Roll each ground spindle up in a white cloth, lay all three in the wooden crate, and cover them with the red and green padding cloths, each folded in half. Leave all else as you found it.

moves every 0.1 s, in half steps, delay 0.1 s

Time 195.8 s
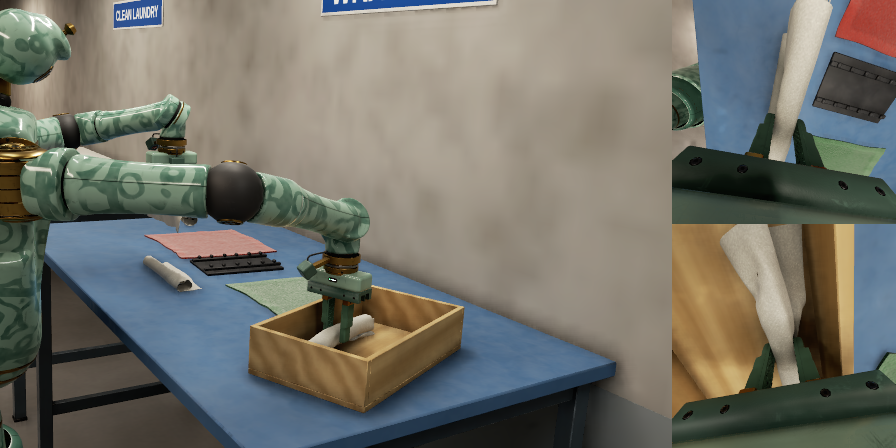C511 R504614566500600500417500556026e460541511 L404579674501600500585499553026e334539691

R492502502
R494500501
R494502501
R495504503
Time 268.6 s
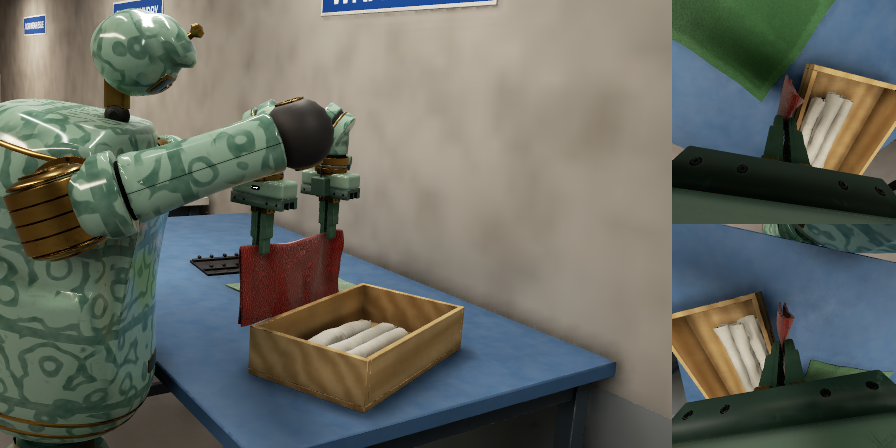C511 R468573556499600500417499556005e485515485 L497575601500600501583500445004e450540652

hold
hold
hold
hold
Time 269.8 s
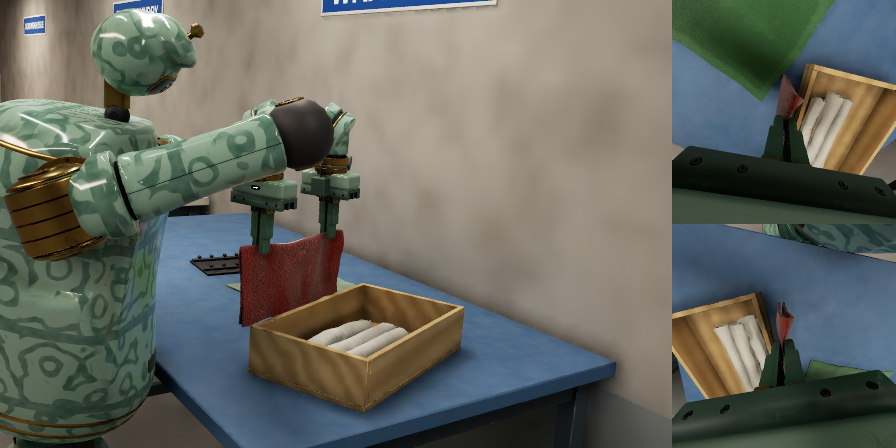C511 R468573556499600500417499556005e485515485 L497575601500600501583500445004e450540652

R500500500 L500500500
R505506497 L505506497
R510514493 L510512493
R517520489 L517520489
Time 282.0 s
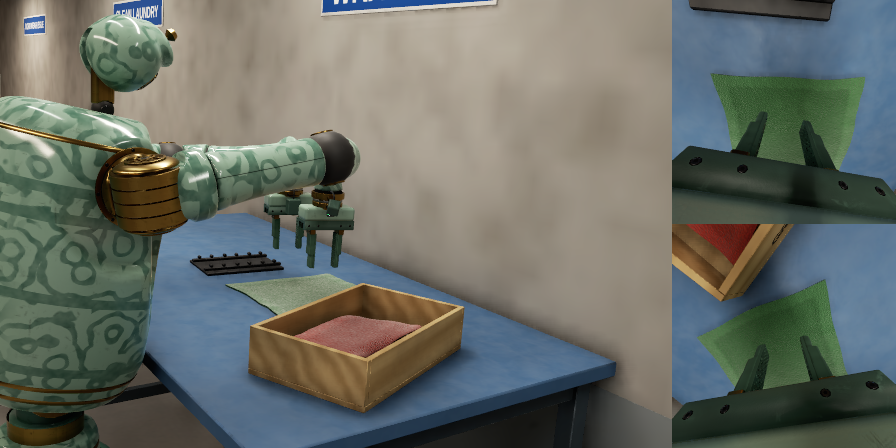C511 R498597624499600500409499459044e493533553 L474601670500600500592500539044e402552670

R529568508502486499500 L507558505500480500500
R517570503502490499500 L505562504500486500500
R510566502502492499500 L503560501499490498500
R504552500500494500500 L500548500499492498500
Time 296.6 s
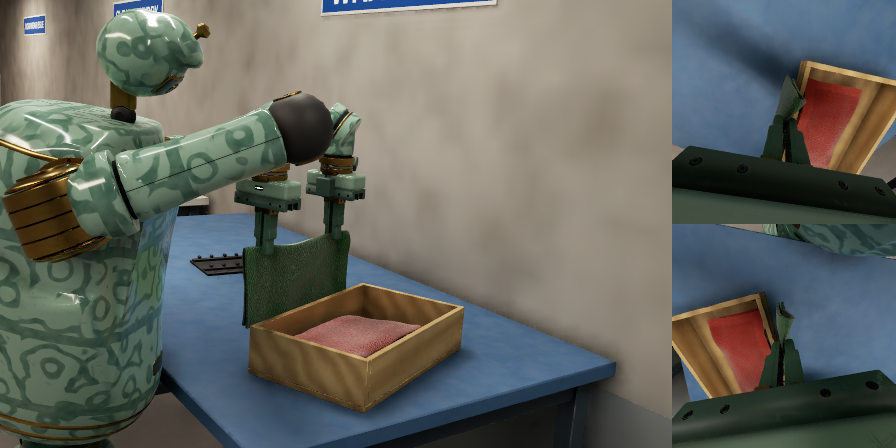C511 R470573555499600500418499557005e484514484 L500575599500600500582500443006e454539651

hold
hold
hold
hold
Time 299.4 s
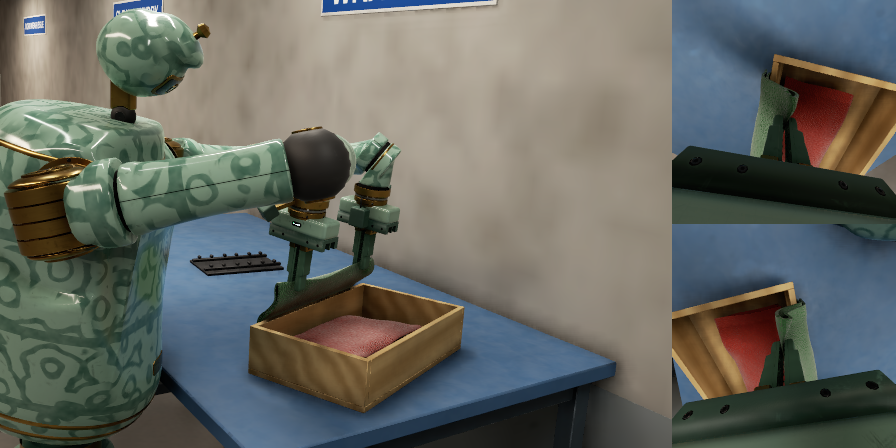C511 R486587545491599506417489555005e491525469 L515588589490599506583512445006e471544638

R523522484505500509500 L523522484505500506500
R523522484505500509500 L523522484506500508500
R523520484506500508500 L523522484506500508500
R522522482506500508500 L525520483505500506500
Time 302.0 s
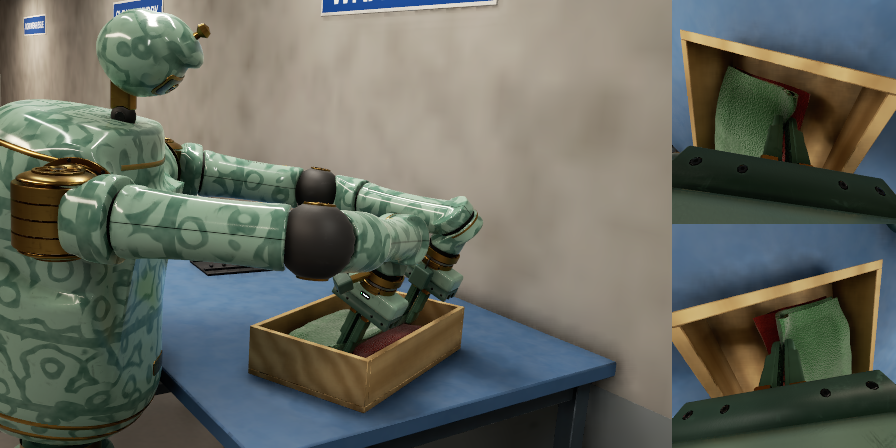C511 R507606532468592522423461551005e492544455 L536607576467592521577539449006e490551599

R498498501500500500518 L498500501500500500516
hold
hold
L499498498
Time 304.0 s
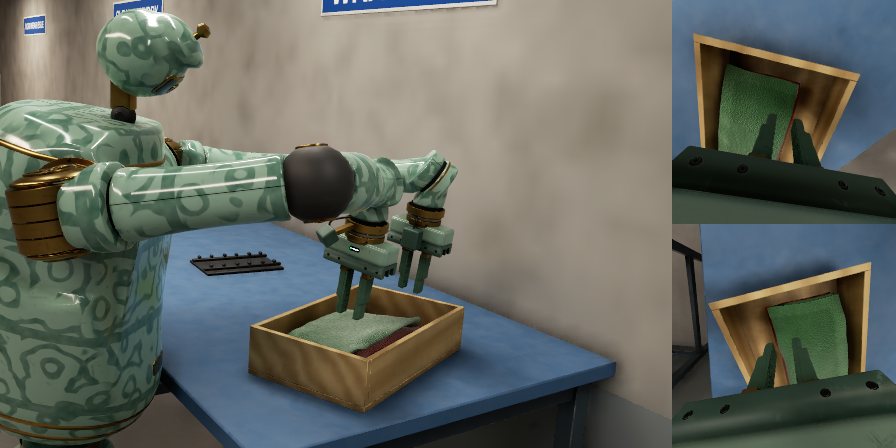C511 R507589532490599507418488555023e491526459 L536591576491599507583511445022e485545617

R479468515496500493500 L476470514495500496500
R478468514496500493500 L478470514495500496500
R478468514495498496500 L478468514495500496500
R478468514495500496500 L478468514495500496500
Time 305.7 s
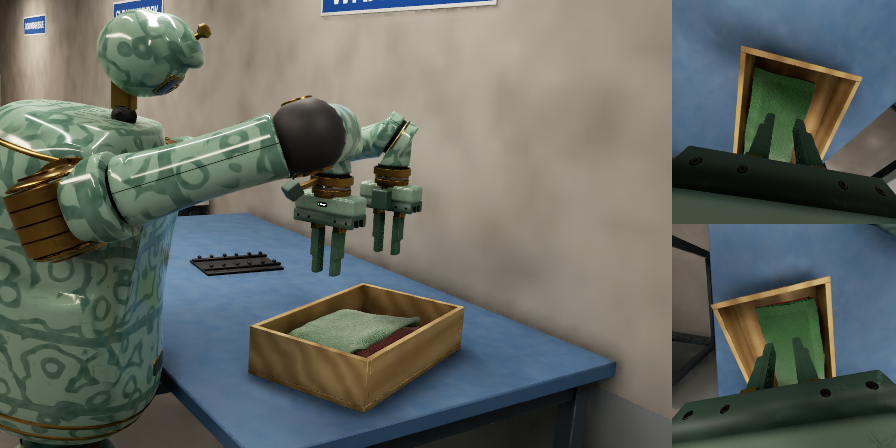C511 R496574534500600500415500553055e488514462 L523576584500600500585500447057e474538634

R465476426500486500540 L427480537500486500540e449486553
R463476418500484500540 L420478541501484502540e442488554
R462476416501484502540 L418478542501484502516
R463476418499484503540 L420476541501484502500
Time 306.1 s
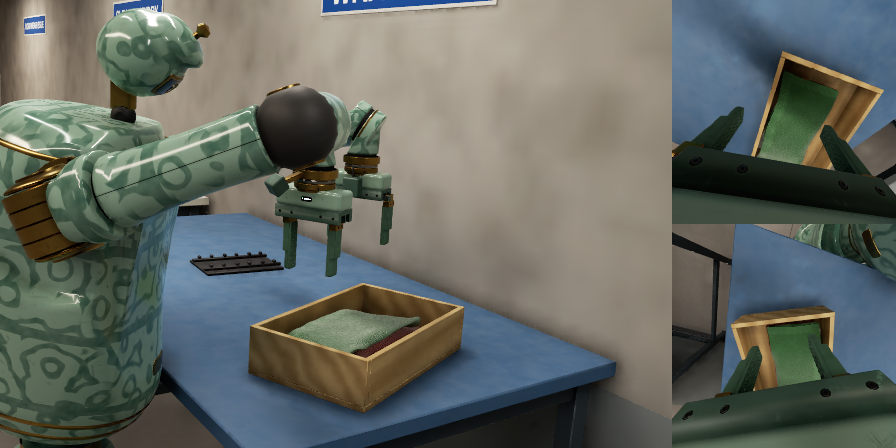C511 R489570518500600501410500544067e484510445 L508572592501600500590499456110e462535645

R464476420498484501540 L420478541501484502500
R466478425498484501512 L425480538501484502500
R468480433498486501500 L434482534501486502500
R475484447498490501500 L448486526499490503500
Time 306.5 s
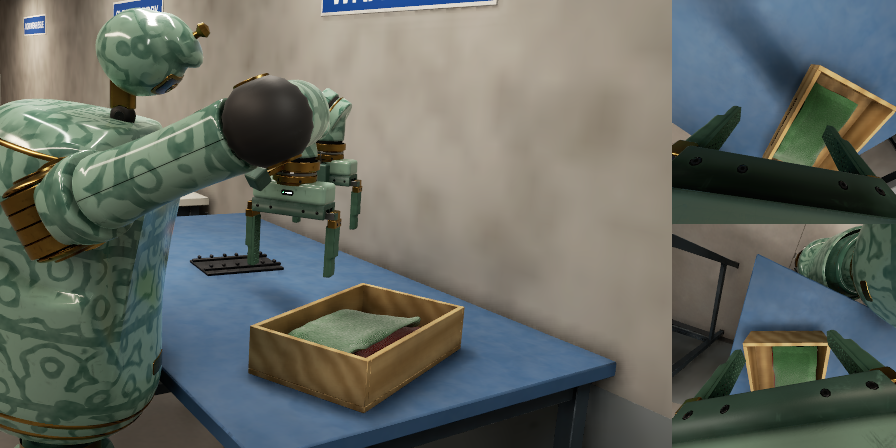C511 R482565502500600501406500533110e477509429 L492568599501600500594499467110e448533654

R483488462498494501500 L463490521499494503500
R491494478498496501500 L480494513501496502500
hold
R499498498
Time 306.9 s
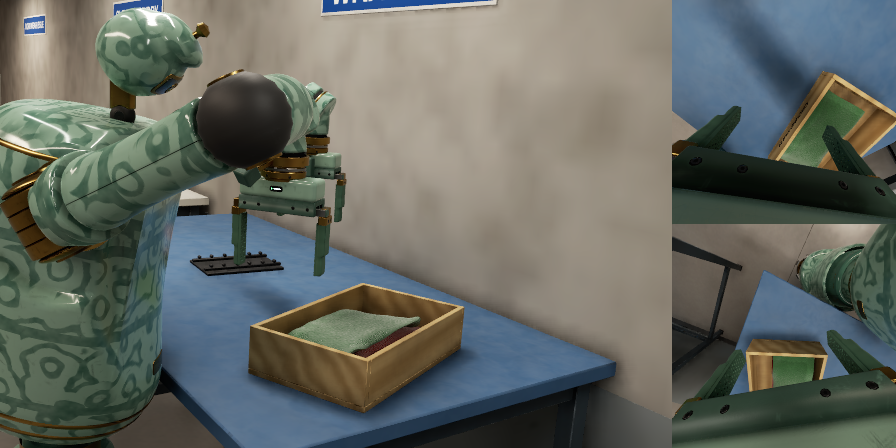C511 R480564497500600500405500530110e474508424 L487566602500600500595500470110e443533656

hold
hold
hold
hold
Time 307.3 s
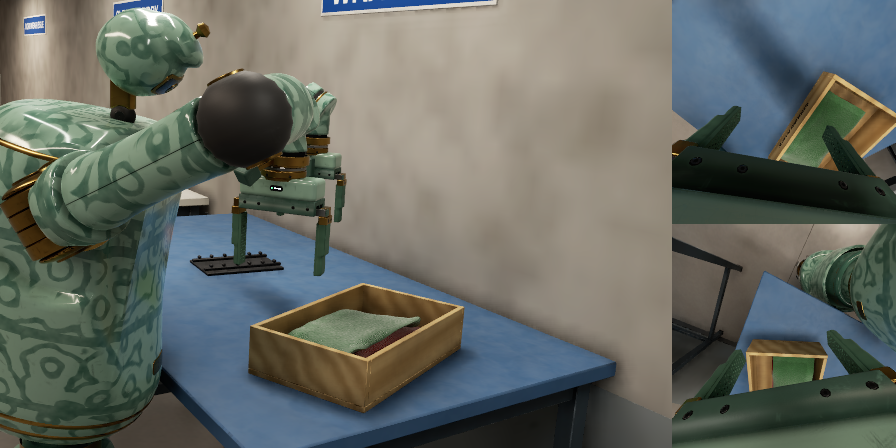C511 R480564497500600500405500530110e474508424 L487566602500600500595500470110e443533656

hold
hold
hold
hold
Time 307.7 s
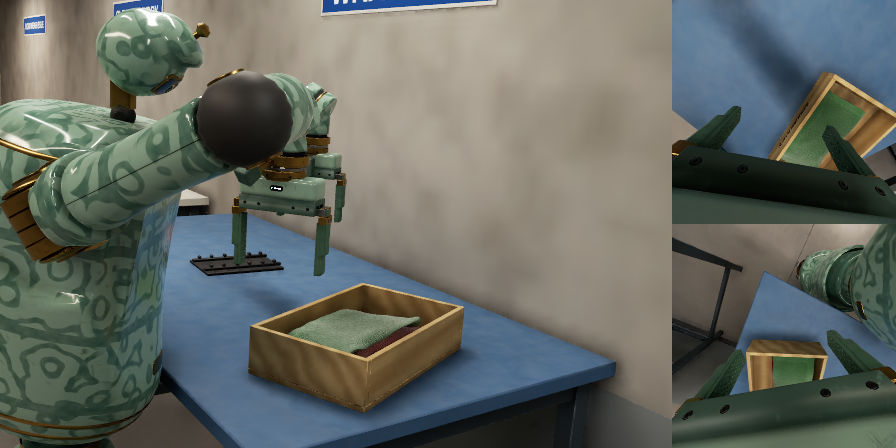C511 R480564497500600500405500530110e474508424 L488566602500600500595500470110e443533656

done
